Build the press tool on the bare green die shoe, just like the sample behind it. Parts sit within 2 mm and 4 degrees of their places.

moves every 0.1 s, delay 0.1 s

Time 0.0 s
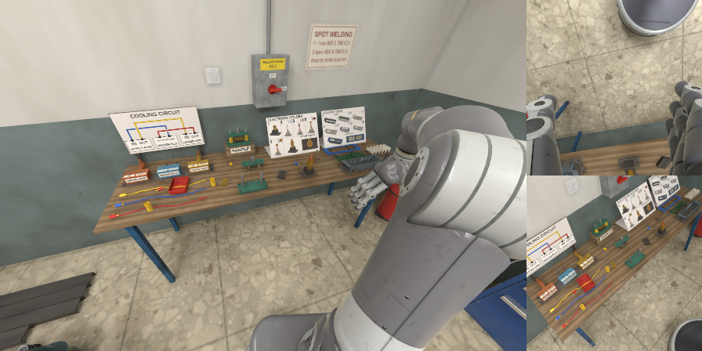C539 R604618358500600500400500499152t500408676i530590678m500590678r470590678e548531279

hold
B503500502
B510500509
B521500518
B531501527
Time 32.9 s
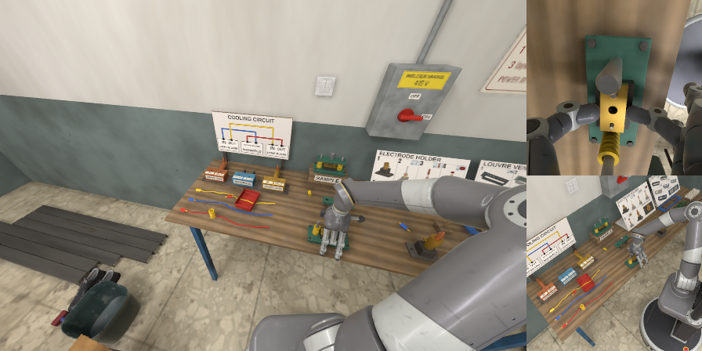C539 R572677361502600507474508404034t500469659i530600675m500526660r470595675e591549278

Rt500500499i500515490m500502500r500517490
Ri500512491r500516489
R500497500i500509492r500512491
R500488500i500506494r500509493
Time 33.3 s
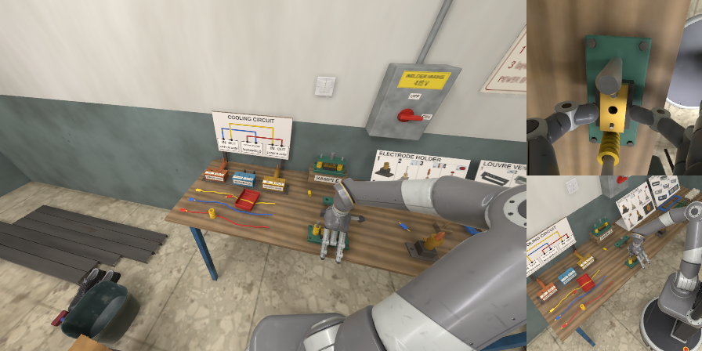C539 R572676361502600507474508404037t500469658i530620662m500529660r470618662e591549278

R500480500i500504496
R500477500
R500480500i500505496
R500489500i500505496
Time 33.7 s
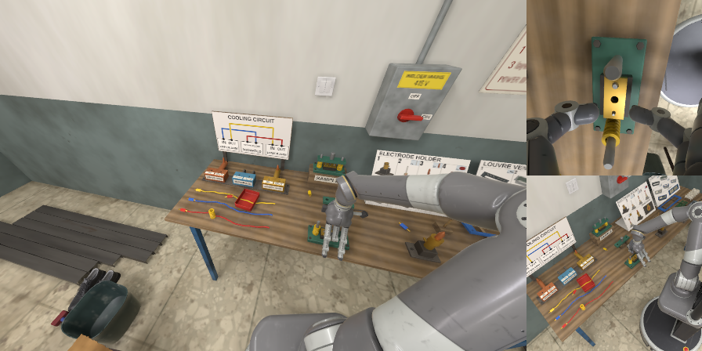C539 R572668361502600508474508404037t500469657i530620661m500529660r470624657e588546275

Ri500505496
Ri500502498
hold
Rt500500501
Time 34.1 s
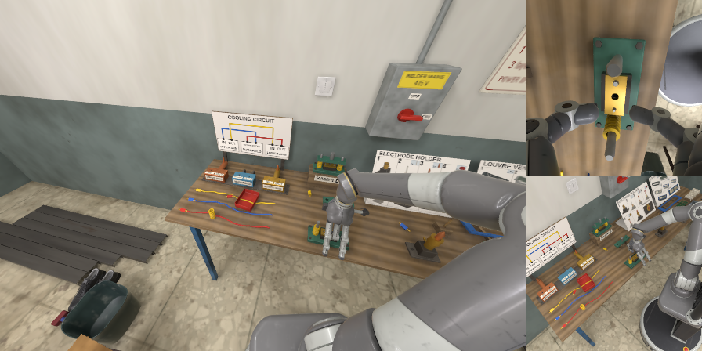C539 R572666361502600507474508404037t500469657i530624657m500529660r470624657e587545273

Rt500492509i500495504m500508507r500495504
Rt500475518i500484512m500528517r500484512
Rt500453519i500473518m500543518r500475517
Rt500451511i500473516m500547510r500473516
Rt500466503i500480510r500480510
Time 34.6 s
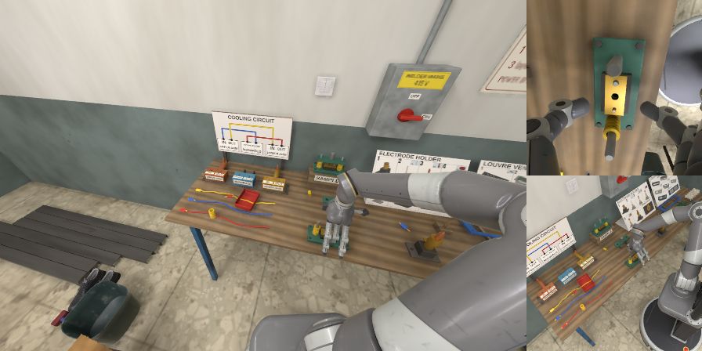C539 R572666361502600507474508404084t500447675i530611668m500555677r470611668e587545273

Rt500483499r500489505
Rt500490498m500509499
Rt500494498m500506499
R500497500t500502498i500493500m500496499r500494500
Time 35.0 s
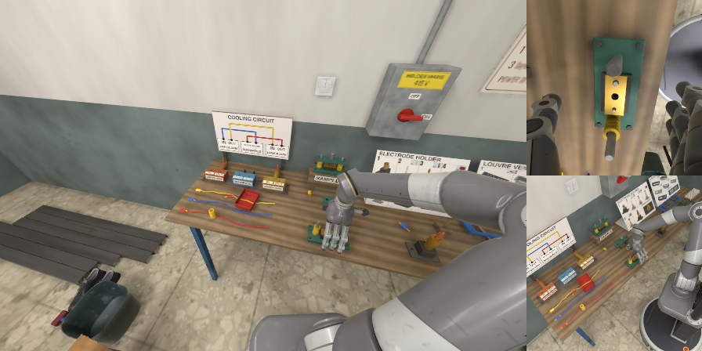C539 R572666361502600507474508404152t500412678i530591677m500587679r470591678e587545273

R500486500t500510499i500487501m500489500r500487500
R499473500t500510499i500487500m500489500r500488500
R495458501500503500500t500509500i500488500m500489500r500489500
R486452503500509500500t500508500i500489500m500489500r500489500
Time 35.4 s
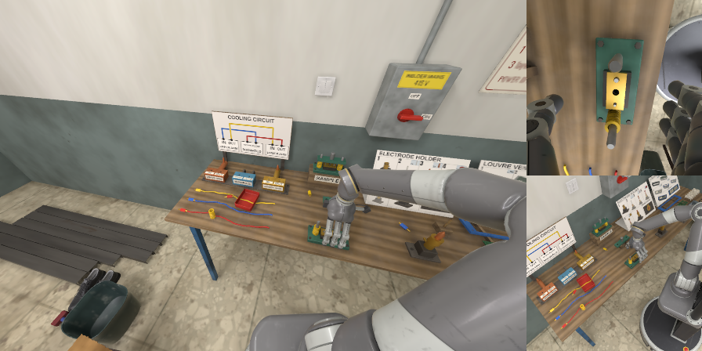C539 R572660361502600508474508404138t500418676i530579678m500579679r470579678e585543270

R469463506501520500500t500507500i500488500m500489500r500489500
R454479510501529500500t500506500i500488500m500489500r500489500
R449492512501531500500t500507500i500488500m500489500r500489500
R450498512502531501500t500508500i500488500m500489500r500489500
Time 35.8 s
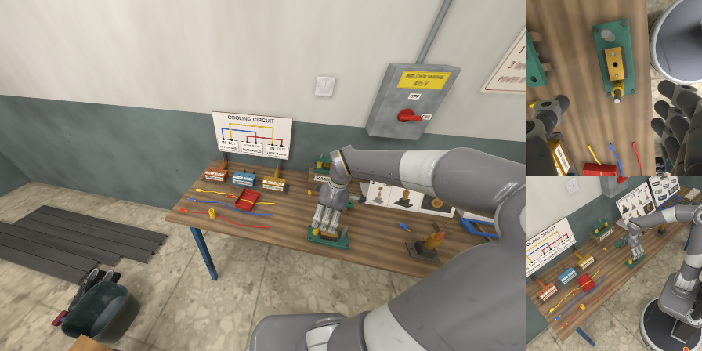C539 R560644364505600508449509415117t500426677i530565678m500566678r470567678e570535269

R453500510502530501500t500509499i500488500m500489500r500489500
R456501510502528501500t500509499i500488500m500489500r500488500
R457501510502527501500t500510500i500488500m500489500r500488500
R457501510502527501500t500510500i500488500m500488500r500488500
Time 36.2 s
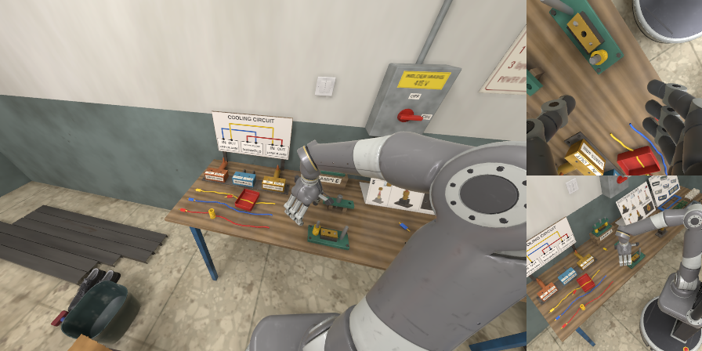C539 R539644369508599508416511447095t500435676i530551678m500553678r470554678e558533278

R456501510502527502500t500511500i500488500m500488500r500488500
R454501511503529502500t500511500i500488500m500488500r500488500e492507526
R453500511503530502500t500510500i500490500m500487500r500488500
R451501511502531502500t500511500i500495500m500494500r500495500
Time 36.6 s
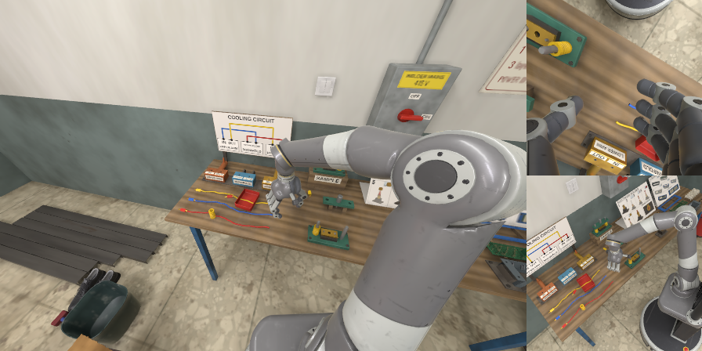C539 R520645374510599507401511487070t500446676i530537678m500539679r470539678e553535289

R448501512503533502500t500512500i500496500m500494500r500494500
R446501513503535503500t500512500i500498500
R444500512503535504500t500512500
R445501512504535504500t500505499i500497499m500497499r500496499
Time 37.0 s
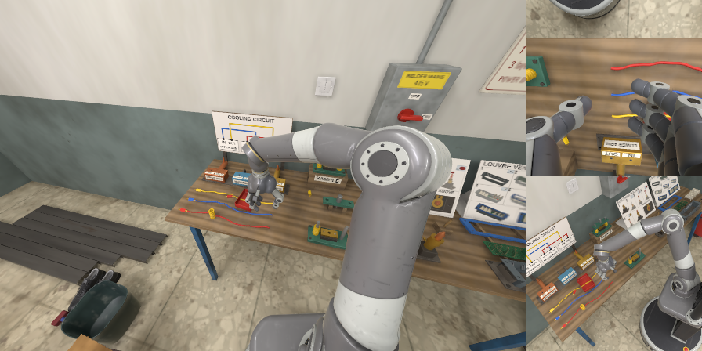C539 R497645379510599505408508538049t500458676i530531678m500531679r470531678e545540302

R445501513504535503500t500503500i500499500m500500499r500499500e473516527
R445501513504535504500t500504499i500499500m500499500r500499500e472518526
R445501513504535505500t500510498i500496499m500496499r500497499
R446500512504535505500t500501500i500501500m500500501r500501500
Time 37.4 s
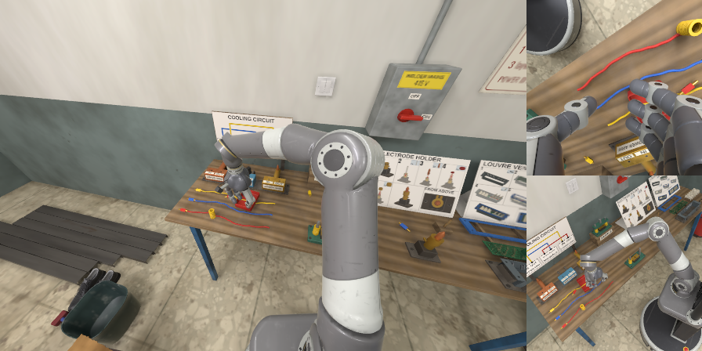C539 R473645385509599505440501580041t500465676i530529678m500529678r470529678e533547315

R445501512504535505500t500501500m500501500
R446504513504534505500
R447507512504534505500m500502500
R453517511504530505500
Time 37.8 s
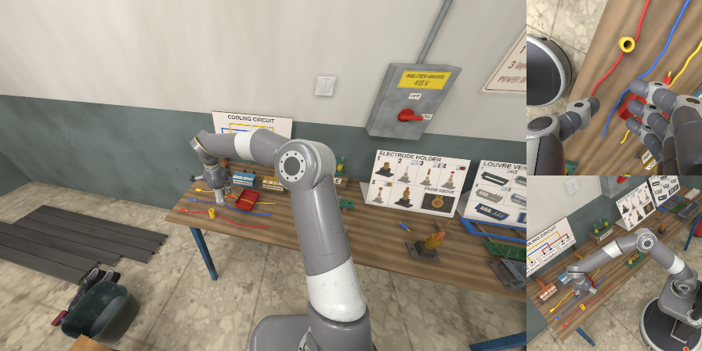C539 R448646391506600506490494599037t500468675i530529678m500529678r470529678e516555323

R466532508503521504500e478524514
R481539505502513503500e489520513
R493533503e497512509
R499521501
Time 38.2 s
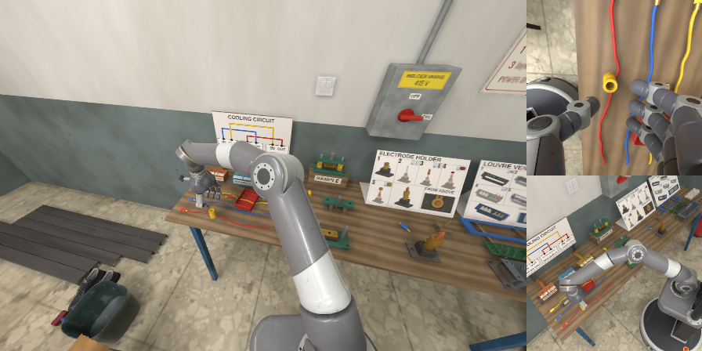C539 R433658395504600508525491596038t500468675i530530678m500530678r470530678e505566329

R501509500501500501500
hold
hold
hold
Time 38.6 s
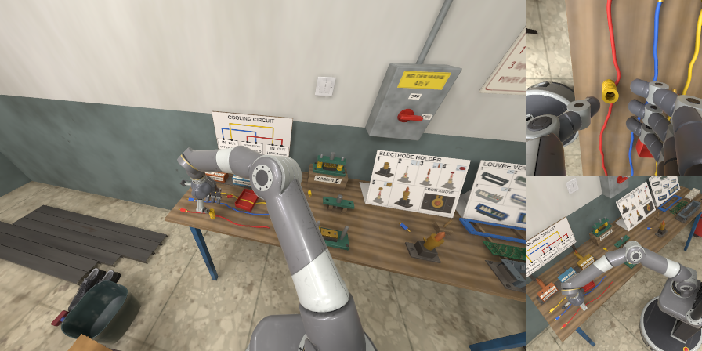C539 R432664395503600509526490596038t500468675i530530678m500530678r470530678e504568330

R500508499
R500515498
R501520498
R501519499
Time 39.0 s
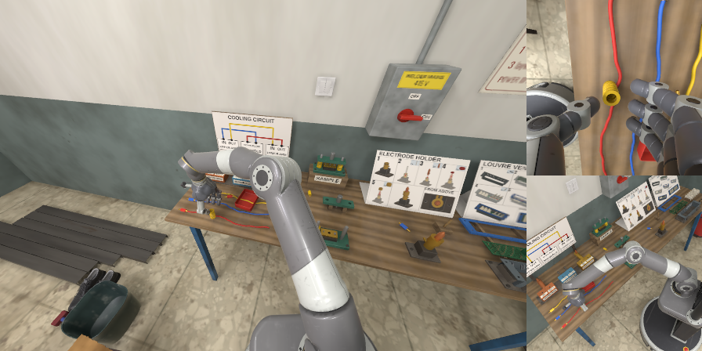C539 R432668395503600509526491596038t500468675i530530678m500530678r470530678e504569331

R501515499
R500511500
hold
hold
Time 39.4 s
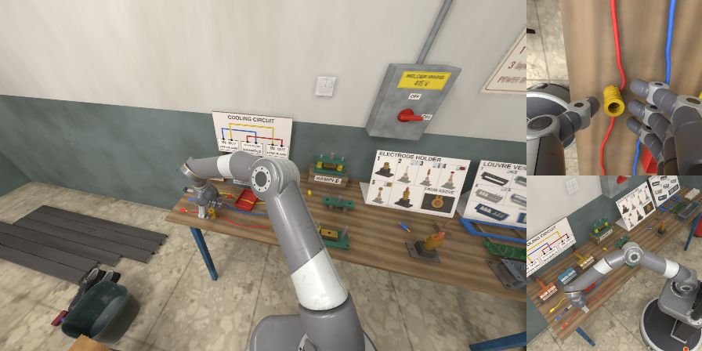C539 R432674395503600509526491596038t500468675i530530678m500530678r470530678e504571332

hold
hold
R500500500t500503500i500496500m500496500r500496500
Rt500511500i500489500m500489500r500489500
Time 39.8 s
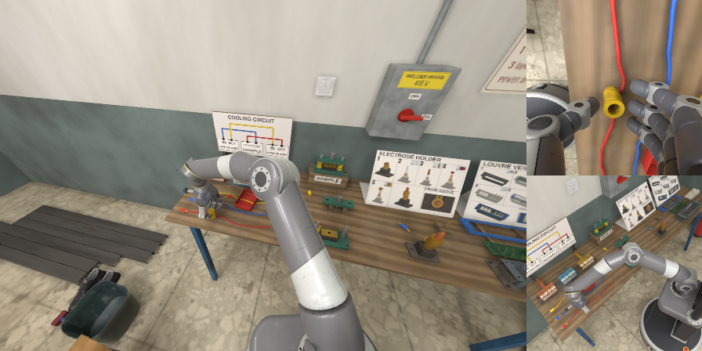C539 R432675395503600509526490596038t500468675i530530678m500530678r470530678e504571332

Rt500504499i500498499m500497499r500498499
Rt500501500i500498500m500498500r500498500
Ri500496500m500499500r500495500
Ri500497501m500501501r500496501
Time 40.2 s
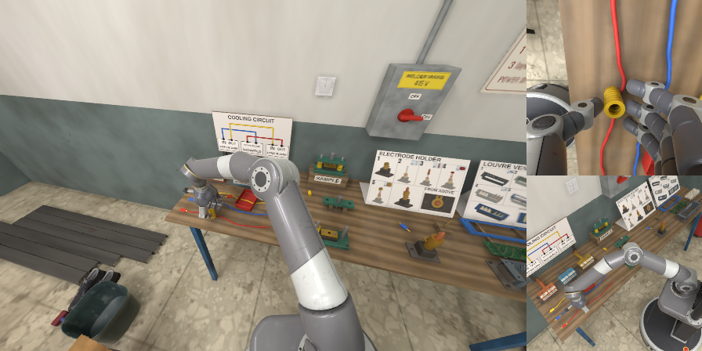C539 R432675395503600509526490596028t500473675i530525678m500525678r470525678e504571332

Ri500496500m500501500r500495500
Rt500503499m500497499r500498499
Rt500512497i500494498m500492498r500494498
Rt500502501i500498500m500497500r500499500
Rt500501500m500499500
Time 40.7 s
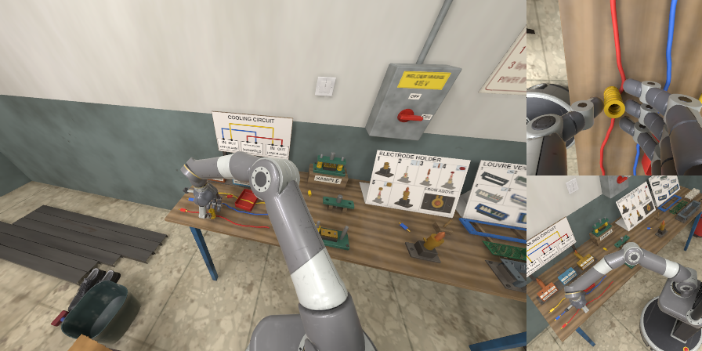C539 R432675395503600509526490596025t500475675i530520678m500523678r470518677e504571332

Rt500507498i500497499m500493498r500497499
Rt500516493i500492497m500489496r500492497
Rt500518493i500491497m500488496r500491497
R500499500i500493498m500486496r500493498
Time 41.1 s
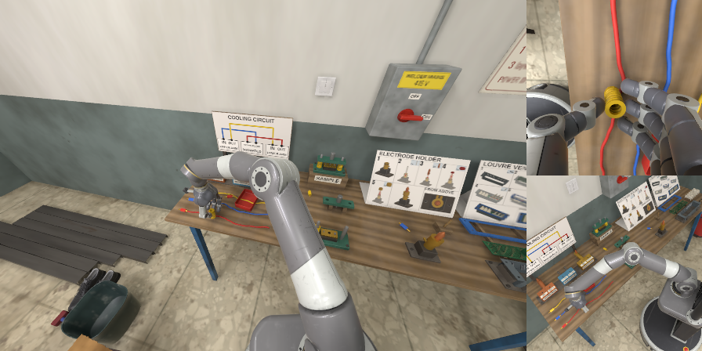C539 R432675395503600509526490596023t500477675i530515676m500524678r470515676e504571332

R500492500t500513495m500484495
R500482500t500510497m500482495
R501469500t500508497m500483495
R501458500t500507498i500501501m500484495r500501501
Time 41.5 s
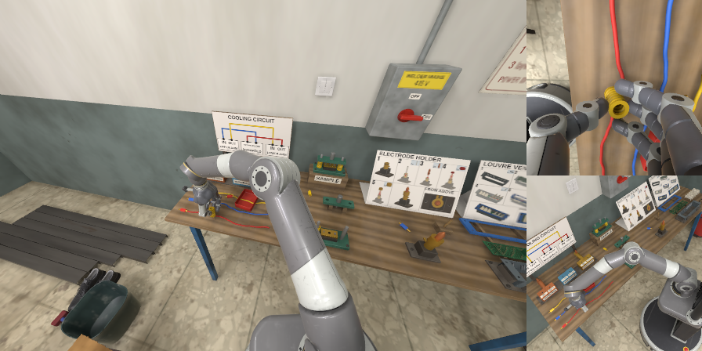C539 R432671395503600509526490596022t500481673i530509675m500527679r470508674e504570331

R503448499t500507498m500485496e507483489
R509445497t500506499i500502501r500502501e511481487
R525452495t500505499m500486497
R539464491i500502501m500488497r500502501
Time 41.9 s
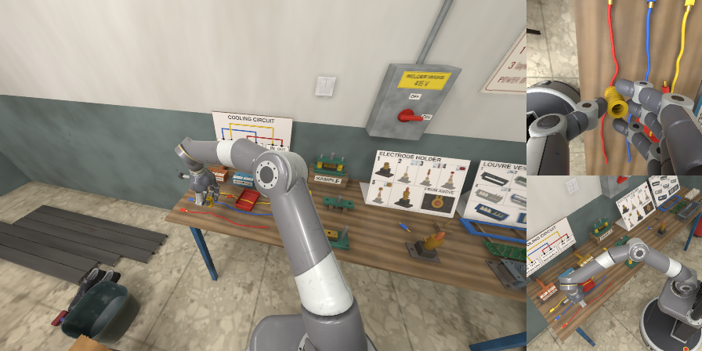C539 R434650394502599510526490596023t500479675i530510675m500525679r470509675e507562326

R551479488t500505498m500489497
R557492487t500504499i500502501m500490497r500502501
R559499487t500503499i500502501m500491497r500502501
R559500487t500502499i500502501r500502501e535477473
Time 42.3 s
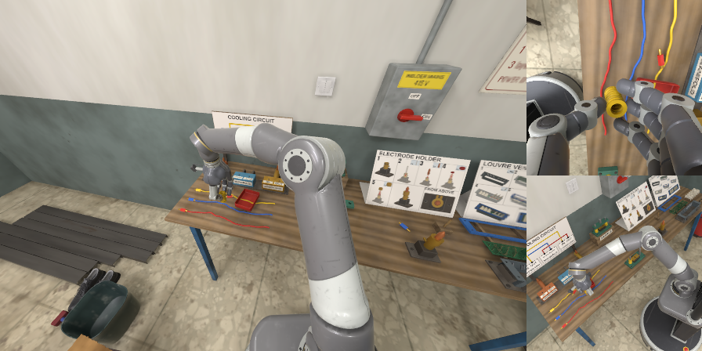C539 R454639389502599510526490596023t500478675i530512676m500525679r470511676e522548315

R559500486
R560500486
R559500487t500504499
R558499487t500505499m500492498
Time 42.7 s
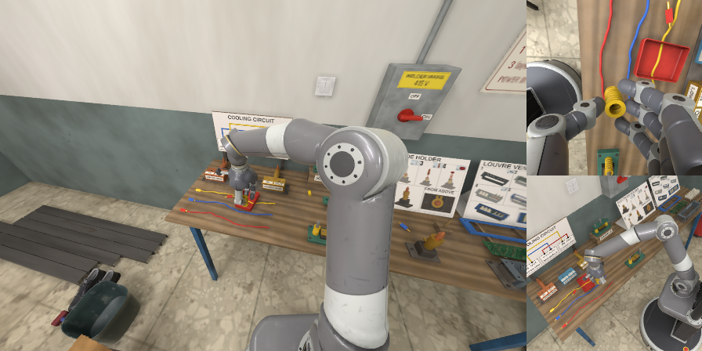C539 R481640383502599510526490596024t500476676i530513677m500523679r470512677e535538301

R558499487
R559499486t500506499m500491498
R559500486t500506498
R559500487
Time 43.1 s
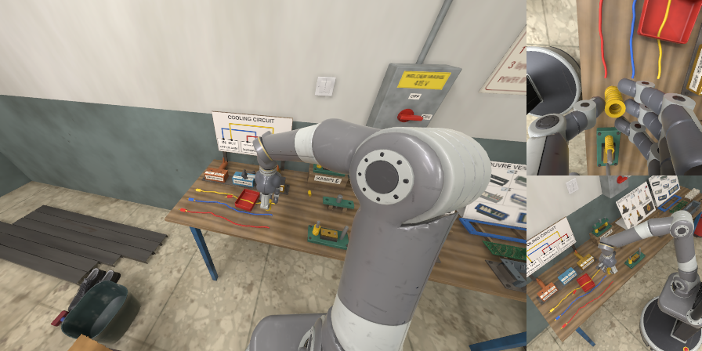C539 R506640376502599510526490596024t500476676i530513677m500523679r470512677e539532286

R558500487t500504498m500492497
R558499487t500503499
R558499487i500501500m500493497r500501500
R559500487t500504499m500493498
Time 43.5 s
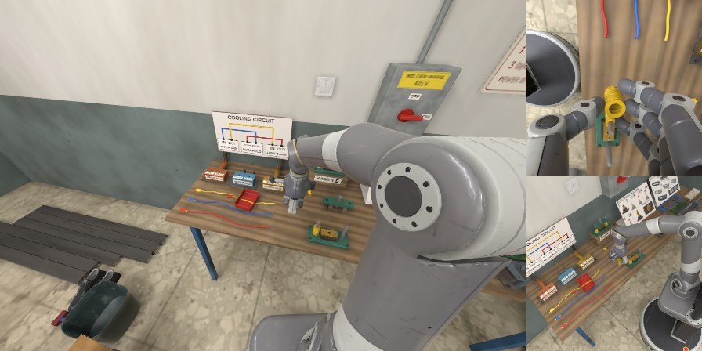C539 R532640370502600510526490596024t500476676i530513677m500523679r470512677e538529274

R559500487t500506498
R559500487i500499500m500492498r500499500
R558499487t500507498
R558500487
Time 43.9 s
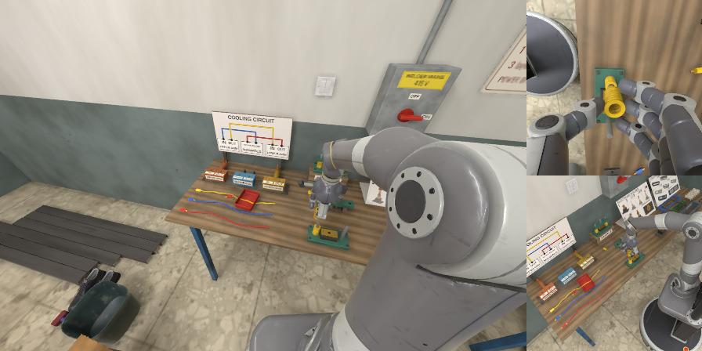C539 R558640364502600510526490596024t500476676i530514677m500523679r470513677e539528270

R555504487
R549508488500499500500t500505499
R533513493m500492498
R517516496500500499500t500504499i500501500r500501500e514503505
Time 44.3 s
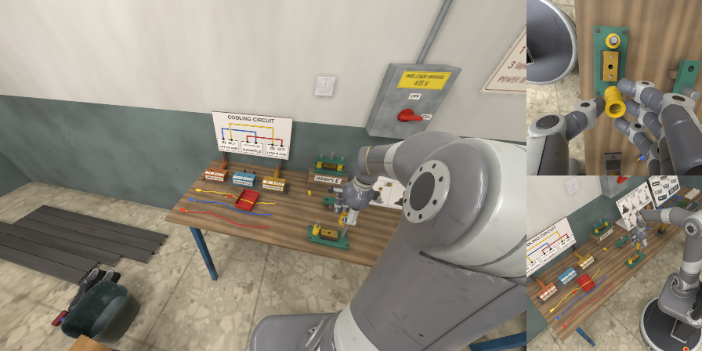C539 R582641358501600510525490596023t500476676i530513677m500523679r470512677e544529271

R505510499m500493498
Rt500503499
R499499500
hold
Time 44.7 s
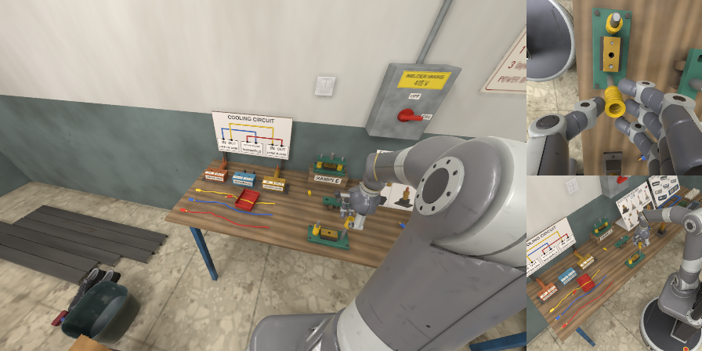C539 R586646357502600509525490596024t500476676i530514677m500523679r470513677e548529272

R500501500
R500503501499500500500
R500506501
R500508501
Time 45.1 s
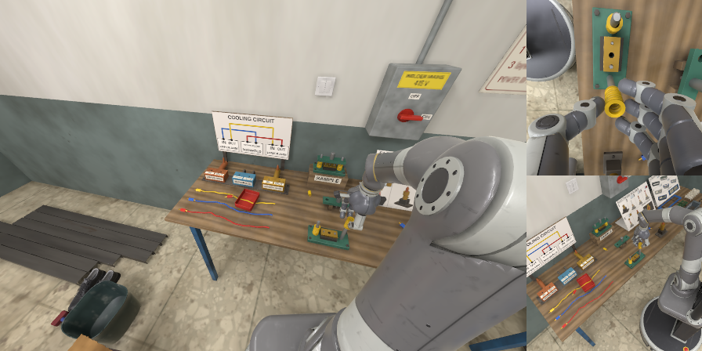C539 R586646357502600509525491596024t500476676i530514677m500523679r470513677e548530272

R500510500
R500516500
R500523500
R500527500
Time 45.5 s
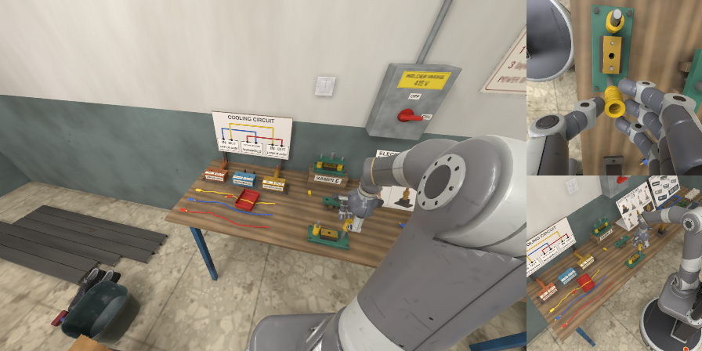C539 R586652357502600509525491596024t500476676i530514677m500523679r470513677e551530275

R500528500
R499527499
R499525500
R500518500500500499500
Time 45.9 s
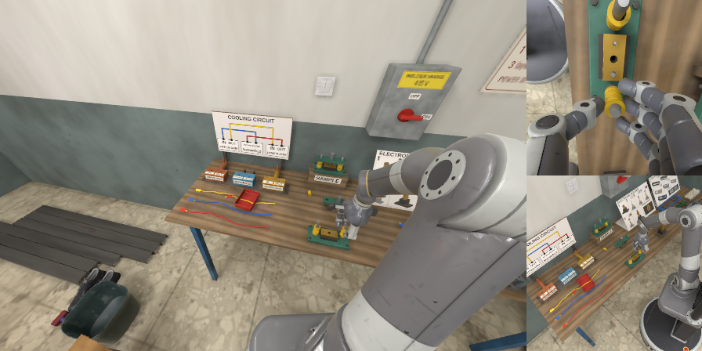C539 R586664357502600508525492596024t500476676i530514677m500523679r470513677e557533280

R500511499
R500504500
R500501500
Rt500504498m500492497
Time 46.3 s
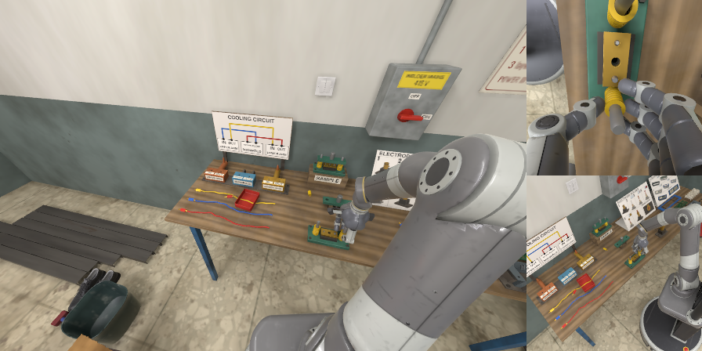C539 R586669357503600508525491596024t500476676i530514677m500523679r470513677e559534283

Rt500505499
Rt500504499m500494498
Rt500501500m500498500
R500500500t500499500i500501500m500501500r500501500
R500499500t500497500i500503500m500502500r500503500
Rt500496500i500504500m500503500r500504500
Rt500495500i500505500m500504500r500505500
R500498500t500489500i500516501m500510500r500517501
R500488500t500487500i500519501m500512499r500519501
